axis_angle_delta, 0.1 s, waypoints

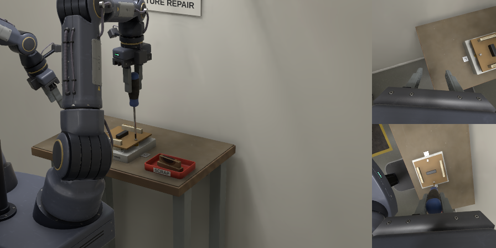R 475 -46 211, 0 0 -100, 98 -18 0, 29. L 462 245 119, 39 -16 -91, -37 -93 0, 58. Base. Camera -914 -1062 769, 80 48 -37, 52 -86 0

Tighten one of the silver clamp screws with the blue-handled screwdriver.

right position: -0.4 4.5 3.0; rotation: 0.00 0.00 1.00 12.6; gripper: 0.0
left position: 0.0 0.0 0.1
base: 0.0 0.0 0.0
